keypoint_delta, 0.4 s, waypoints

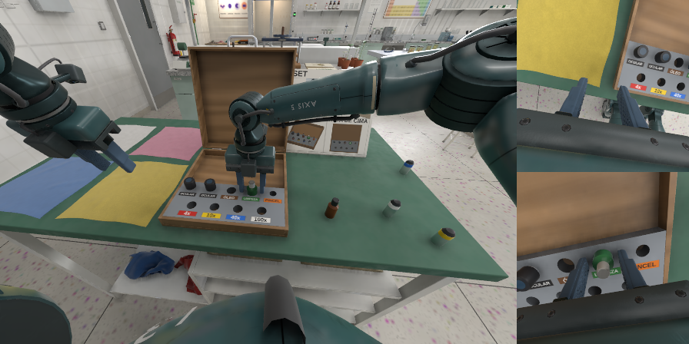R -18 333 329, 0 100 0, 100 0 -9, 44. L -282 207 269, 2 96 29, 99 1 -10, 45. Base. Head 6 40. Camera 1181, 0 64 77, 100 0 0

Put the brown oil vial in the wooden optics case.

R500481500 L500500500 B500500500
